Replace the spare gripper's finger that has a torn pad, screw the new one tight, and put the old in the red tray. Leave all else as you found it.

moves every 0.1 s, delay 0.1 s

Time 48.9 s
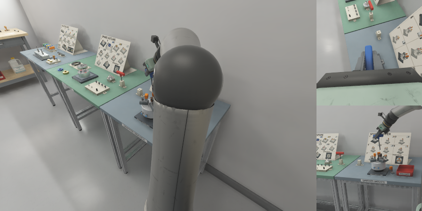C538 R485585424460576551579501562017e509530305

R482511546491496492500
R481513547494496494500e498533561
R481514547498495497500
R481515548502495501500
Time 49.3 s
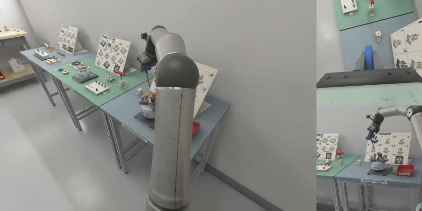C538 R477591445464585539574500567017e508545332

R479516549505496504500
R479518548508496508500
R479519547511495511500
R481521545513495512500
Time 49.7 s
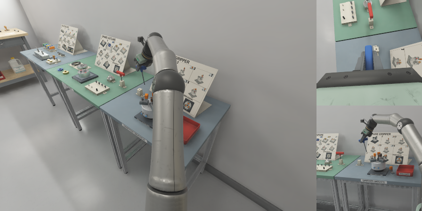C538 R467599466453576544569501572017e506565351

R482524541512496512500
R487527530509497510500
R492529518507497507500
R498521508504498504500
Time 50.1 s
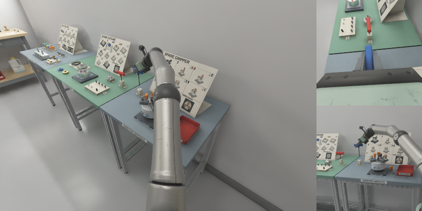C538 R461612480440562550565500576017e507581360

R500514502
R500506500
hold
hold
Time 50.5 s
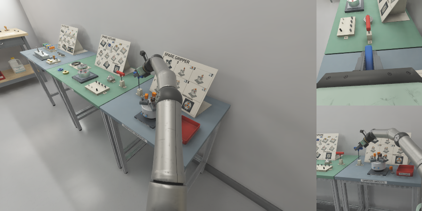C538 R461616480439561551564500577017e508582361

hold
R501502500
R501504500
R501505500
R501505500
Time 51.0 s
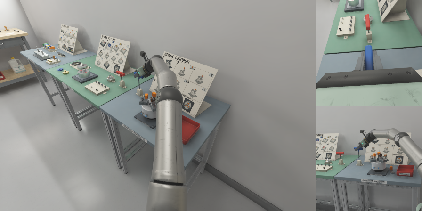C538 R461617480439561551564500577017e509582361

hold
hold
hold
R499505499
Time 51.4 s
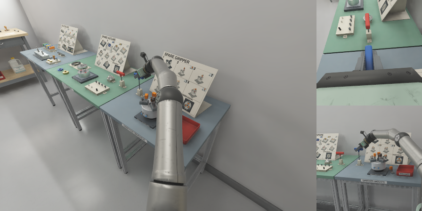C538 R462618480439561551564500577017e509582361

R499511499
R500516500
R500520500500501500500
R500518500
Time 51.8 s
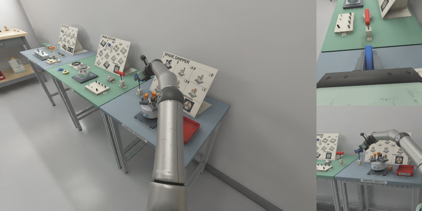C538 R462625480439561551565500576017e510583361

R500512500500500500519
R500506500
hold
hold
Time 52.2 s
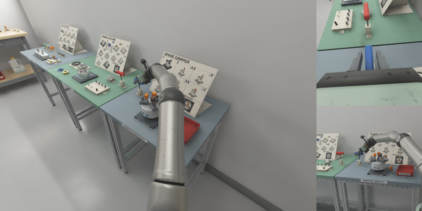C538 R461628480439561551565500576036e511583361

hold
hold
R500495500
R500487500
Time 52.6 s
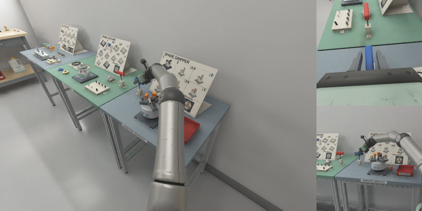C538 R461627480439561551565500576036e511583361

R500475499500501499500
R501467496498502497497
R507465483493505493500
R516469469489508489500
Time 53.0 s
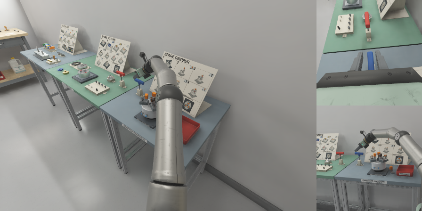C538 R463615477445567550568500574033e508575357

R521474458488509488500
R522482453488510488497
R523486450488509489500
R523488448487508490500
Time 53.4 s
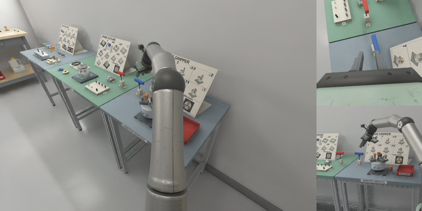C538 R472605457465583544578500563030e505553342

R523492448487508491500
R522494447487509491500
R522496447486509491500
R522499447485508491497
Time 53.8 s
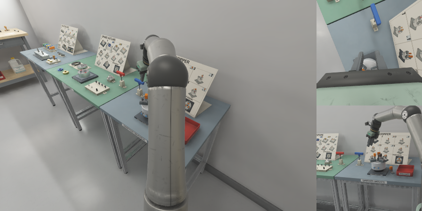C538 R482602433482594530586500552030e503541326

R522503446484509491500
R522507447483510492500
R518514456483509493500
R513520467485508494500
